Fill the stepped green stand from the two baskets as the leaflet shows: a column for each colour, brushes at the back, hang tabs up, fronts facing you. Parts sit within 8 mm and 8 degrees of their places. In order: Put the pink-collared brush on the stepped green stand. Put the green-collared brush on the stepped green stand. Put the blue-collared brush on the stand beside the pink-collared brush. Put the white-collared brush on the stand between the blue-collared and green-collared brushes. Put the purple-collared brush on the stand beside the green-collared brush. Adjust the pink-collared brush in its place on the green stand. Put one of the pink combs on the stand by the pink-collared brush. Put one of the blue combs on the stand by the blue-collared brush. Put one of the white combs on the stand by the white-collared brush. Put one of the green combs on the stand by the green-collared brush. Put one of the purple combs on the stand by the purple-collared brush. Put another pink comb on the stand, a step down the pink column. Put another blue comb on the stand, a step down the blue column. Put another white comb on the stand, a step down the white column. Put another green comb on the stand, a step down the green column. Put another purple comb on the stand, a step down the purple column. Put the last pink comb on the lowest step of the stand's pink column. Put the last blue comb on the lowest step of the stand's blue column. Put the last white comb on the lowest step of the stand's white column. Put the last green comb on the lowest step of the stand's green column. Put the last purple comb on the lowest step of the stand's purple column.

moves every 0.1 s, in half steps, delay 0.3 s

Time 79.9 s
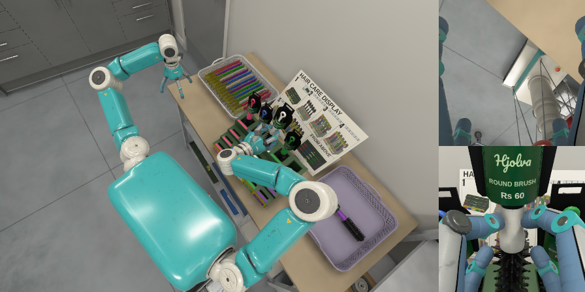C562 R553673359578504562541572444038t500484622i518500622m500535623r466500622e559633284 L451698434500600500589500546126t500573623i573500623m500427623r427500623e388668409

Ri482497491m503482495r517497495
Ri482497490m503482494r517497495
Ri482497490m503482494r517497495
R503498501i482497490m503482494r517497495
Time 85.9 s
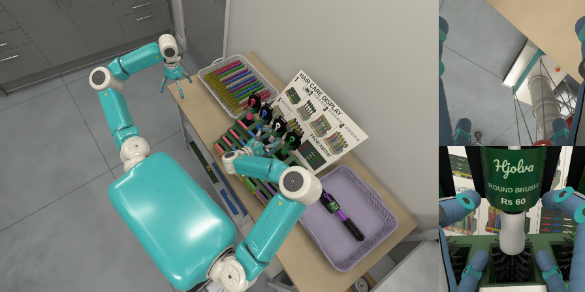C562 R559700366581511558536569438075t500456623i543500623m500544623r456500623e559648298 L451698434500600500589500546126t500573623i573500623m500427623r427500623e388669409

R479498484e487492505
R465492470501500504500e467472504
R470472454508504522500e474444476
R484452440517510545500e512440440
R503452428521516563500
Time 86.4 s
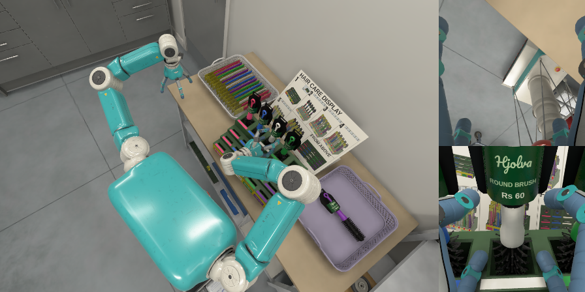C562 R557700364581511558536570438076t500455623i545500623m500545623r456500623e558648298 L451698434500600500589500546126t500573623i573500623m500427623r427500623e388669409

R517462425523520573500
R523470423524526574500
R524474423521532573500
R525476424518538570500
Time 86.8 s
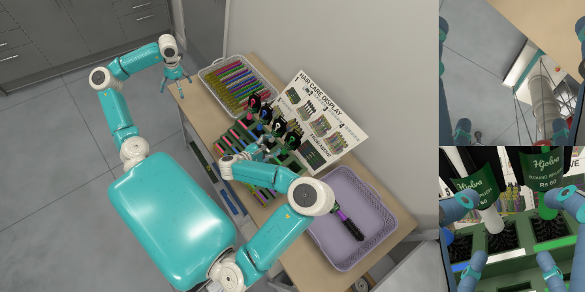C562 R554692350577532554502584446076t500455623i545500623m500545623r456500623e560637287 L451698434500600500589500546126t500573623i573500623m500427623r427500623e388669409

R525476424515542569500
R526478426514548567500e533510400
R529482429514554565500e530520408
R537490439515560558500e528528421
